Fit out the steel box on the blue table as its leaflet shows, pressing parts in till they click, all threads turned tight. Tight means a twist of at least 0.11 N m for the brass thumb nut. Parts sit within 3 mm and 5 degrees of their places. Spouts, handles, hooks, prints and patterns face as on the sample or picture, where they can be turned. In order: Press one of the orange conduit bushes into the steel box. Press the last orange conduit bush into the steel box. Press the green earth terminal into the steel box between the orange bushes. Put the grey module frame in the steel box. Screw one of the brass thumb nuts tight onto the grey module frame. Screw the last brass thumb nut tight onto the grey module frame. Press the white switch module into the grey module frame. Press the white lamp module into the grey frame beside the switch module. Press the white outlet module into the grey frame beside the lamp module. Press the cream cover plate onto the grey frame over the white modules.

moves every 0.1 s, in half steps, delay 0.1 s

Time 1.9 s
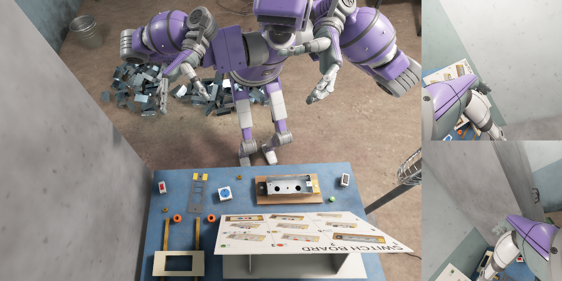C559 R469625353523546414403502476096t515488623i521606624m504606625r487607622e420635424 L536603349414500449451471582096t515512623i521394624m504394625r487393622e618645379

hold
Rm500498500
Ri498500500m500481499r500489501
Ri496500500m500456485r500458494
Ri495500500m502444462r502436467
Rm502458456r503448447
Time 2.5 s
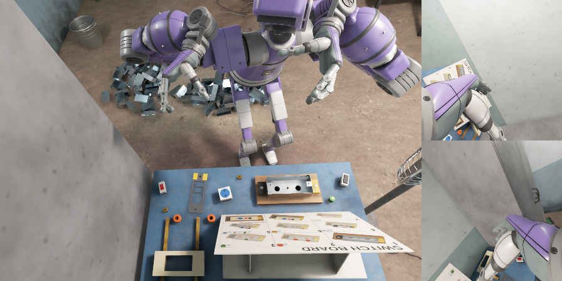C559 R469625353522546414403502476087t515488623i518605624m504574618r487579620e420635424 L536603349414500449451470582096t515512623i521394624m504394625r487393622e618645379

Ri498500500m502481468r502476456
Rr501496478
Rm500499493r500499493
Rm500500495r500500495
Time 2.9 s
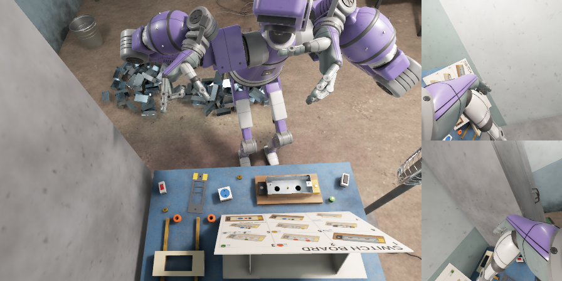C559 R469625353522546414403502476072t515488623i516605624m506543579r490540571e420635424 L536603349414500449451470582096t515512623i521394624m504394625r487393622e618645379

Rr500501496 B504502494
B515505479
B529509461
B540512448
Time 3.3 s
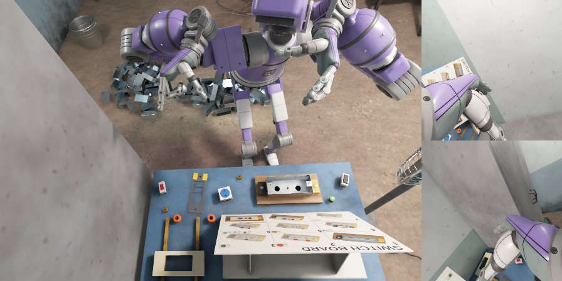C559 R466625353519546413402502480072t515488623i516605624m506544574r490540566e421635425 L533603347412500453455471584096t515512623i521394624m504394625r487393622e617645375

B544513443
B539512448
B529509460
B515505479
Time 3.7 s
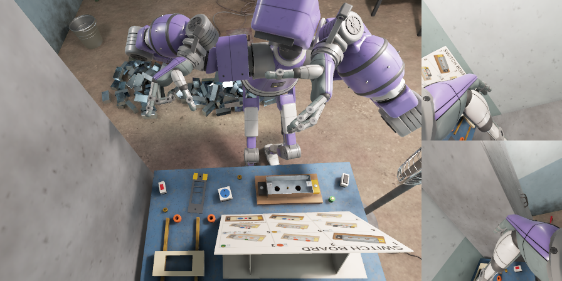C559 R459625348505546411400502495072t515488623i516605624m506544574r490540566e425635428 L524603331406501467468470590096t515512623i521394624m504394625r487393622e611645348

hold
hold
hold
hold
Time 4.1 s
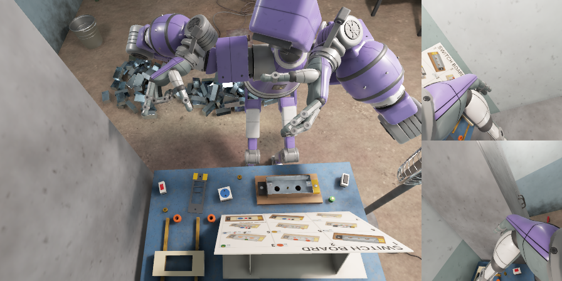C559 R457625348503546411400502497072t515488623i516605624m506544574r490540566e426635429 L522603330405500469471471591096t515512623i521394624m504394625r487393622e608645342

hold
hold
hold
R500498500 L500498500
R500486500e502484509 L500486503e515474508
